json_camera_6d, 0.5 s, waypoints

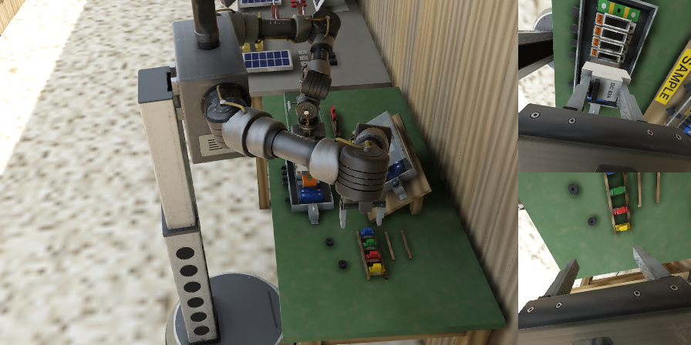R 283 137 1522, 5 76 65, 100 -7 0, 89. L 170 -60 1897, 5 76 64, 100 -7 0, 44. Base. Camera 1329, -5 -76 -65
{"right": {"position": [0.283, 0.137, 1.522], "rotation": [-0.042, -0.644, 0.764, 0.998, -0.068, -0.002], "gripper": 0.089}, "left": {"position": [0.170, -0.060, 1.897], "rotation": [-0.040, -0.642, 0.766, 0.998, -0.066, -0.004], "gripper": 0.044}, "base": [0.000, 0.000, 0.000]}

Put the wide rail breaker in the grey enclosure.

{"right": {"position": [0.283, 0.138, 1.522], "rotation": [-0.043, -0.645, 0.763, 0.998, -0.068, -0.002], "gripper": 0.089}, "left": {"position": [0.173, -0.034, 1.916], "rotation": [-0.039, -0.647, 0.762, 0.997, -0.072, -0.010], "gripper": 0.035}, "base": [0.000, 0.000, 0.000]}
